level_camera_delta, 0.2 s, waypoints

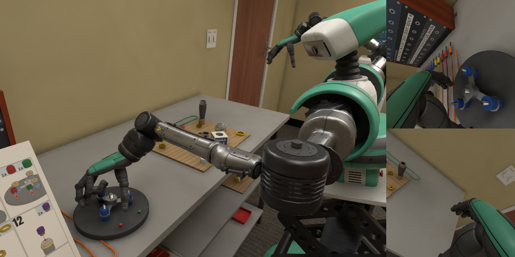R 422 195 1252, 0 100 0, -82 0 57, 96, tips 15 -12 123, 21 106 124, 4 106 125, -13 107 122, -28 104 102. L -196 429 509, -5 92 -40, 99 0 -12, 85, tips 15 5 124, 24 -94 126, 6 -97 125, -10 -40 66, -21 -39 60. Base. Camera 496, 2 40 92, 100 -4 0

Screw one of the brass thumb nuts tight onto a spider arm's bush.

R500500500 L504467519500502500479t500488500i500511500m500512500r500500500l499499499 B500500500
